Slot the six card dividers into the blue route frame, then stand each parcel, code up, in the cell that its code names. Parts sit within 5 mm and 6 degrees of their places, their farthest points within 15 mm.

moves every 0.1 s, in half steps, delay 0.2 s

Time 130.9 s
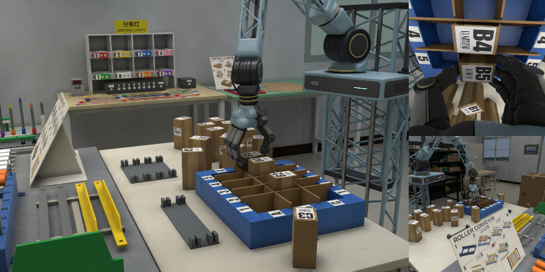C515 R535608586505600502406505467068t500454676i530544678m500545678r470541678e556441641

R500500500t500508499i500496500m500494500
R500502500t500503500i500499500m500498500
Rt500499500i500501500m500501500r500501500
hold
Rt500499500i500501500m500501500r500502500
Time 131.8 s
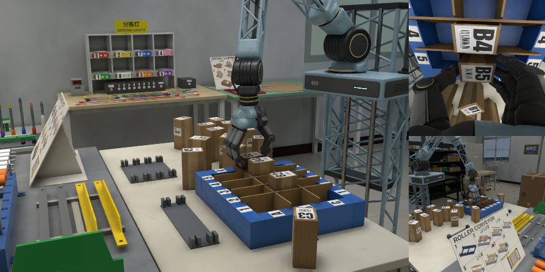C515 R535609586504600502406505467072t500451676i530546678m500547678r470542678e556441640

R500470500i500498500m500498500r500498501
R501454502i500495500m500494500r500495500
R500446504m500495500r500495500
R497448526i500495500m500495500
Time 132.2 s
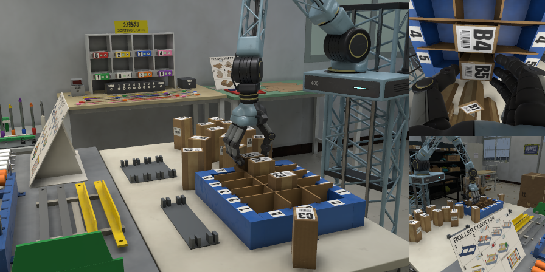C515 R535606586504600502406505467075t500450676i530547678m500548678r470544678e557439642

R492458555500498500500i500495500m500495500
R486468592m500495500e513466574
R481474619500496500500t500503500i500499500m500499500r500499500
R480482635500496500500t500507500i500499500m500499500r500497500
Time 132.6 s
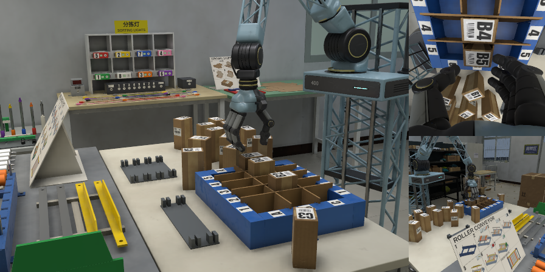C515 R534596591504600502406504466069t500450676i530541678m500542678r470539678e562432649

R479486638500496500500t500503500i500499500m500498500r500499500
R479492638500496500500t500505500m500498500
R480494640500496500500t500505500r500501500e513482589
R480494640500496500500
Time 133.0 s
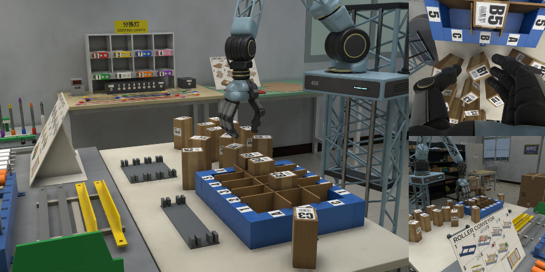C515 R530592617503600502407503464063t500454676i530540678m500540678r470537678e565425667

R480496640500496500500t500502500i500498500m500498500r500499500
R479496638t500505499i500496499m500497499r500497500
R479496638501496502500t500501500i500499500m500499500r500501500
R478496639501496502500t500501500i500501500m500501500e521496581
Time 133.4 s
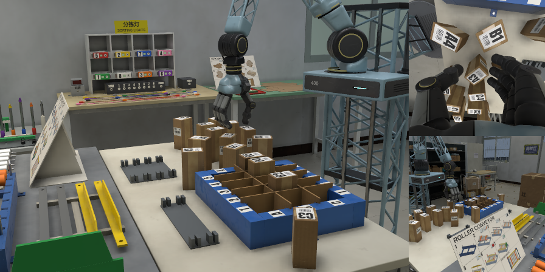C515 R526590642503600501408503461058t500457676i530539678m500539678r470538678e568422685

R480496640501496502500r500502500e520500584
R480498640500496500500e521504583
R479498638500496500500e523506578
R479498638501496502500e523510578
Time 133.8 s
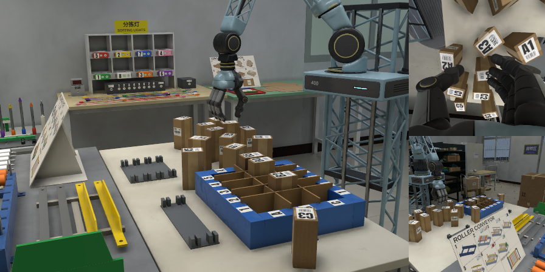C515 R521590675502600501409502458055t500459676i530538678m500538678r470538678e573421702

R479496638
R479498638501496502500
R481502632
R482504621501498502500
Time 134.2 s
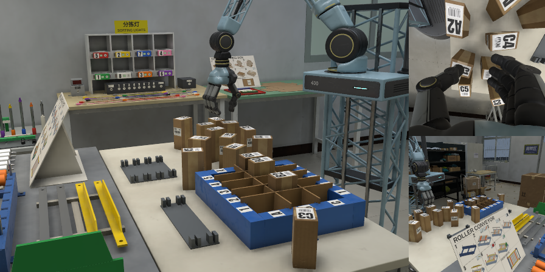C515 R518589700501600500410501456056t500459676i530538678m500538678r470538678e578423719

R485504604501498502500
R488508580e509520549
R491512558500498500500e504520538
R495520534e494518523
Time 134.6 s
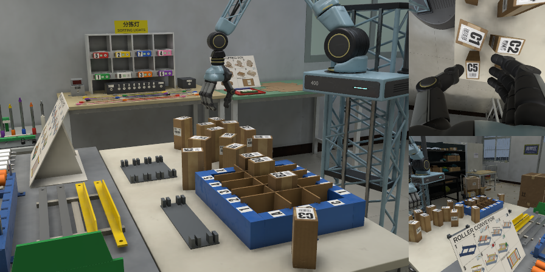C515 R513590729500600500411500454056t500459676i530538678m500538678r470538678e581427733

R496526515e485516510
R499526503e482514504
R500522500e485510501
R501512497e491504500
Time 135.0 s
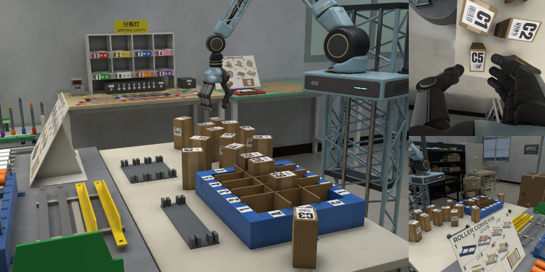C515 R512594737500600499412500453056t500459676i530538678m500538678r470538678e580431739

R501504497
hold
hold
R498512501501500502500
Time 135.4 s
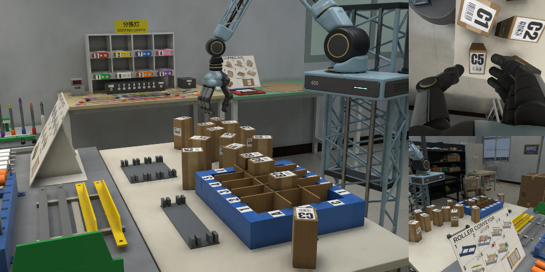C515 R512597737500600499412500453056t500459676i530538678m500538678r470538678e578433740

R498524501
R497538499
R497546499
R498548501
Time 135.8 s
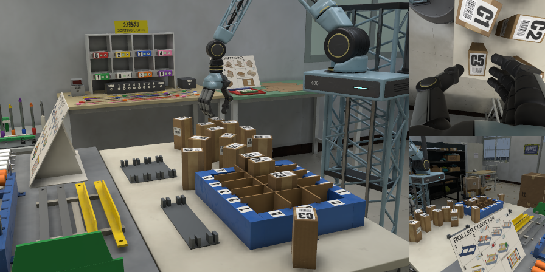C515 R512600737500600500412500453056t500459676i530538678m500538678r470538678e577434740

R500544500t500502500i500498500m500499500r500499500
R500532500t500505500i500495500m500495500r500495500
R501522497
R500510500t500505500i500495500m500495500r500495500
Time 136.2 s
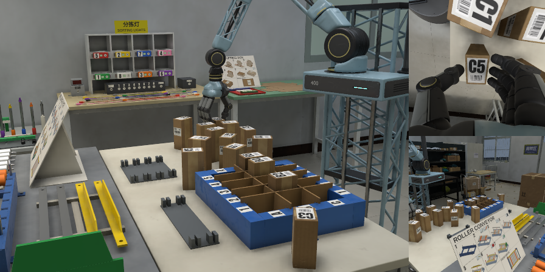C515 R511609737500600500412500453055t500460676i530538678m500538678r470538678e570440741

Rt500505500i500495500m500495500r500495500
Rt500501500i500501500m500501500r500501500
Rt500503499i500499500m500499500r500499500
R500498500t500507498i500497499m500497499r500497499
R500486500t500509498i500495499m500495499r500495499
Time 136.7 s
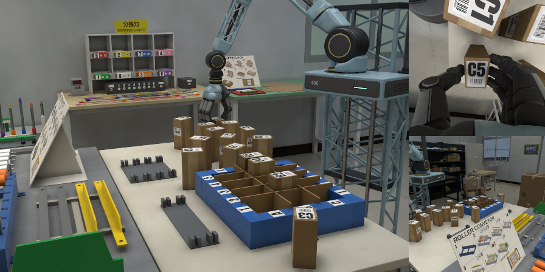C515 R511611737500600500412500453046t500464676i530533678m500533678r470533678e568441741

R500466500
R502434499t500509498i500495499m500494499r500495499e547460495
R502404499r500494499e564446490
R500380500t500509498i500495499e579436483
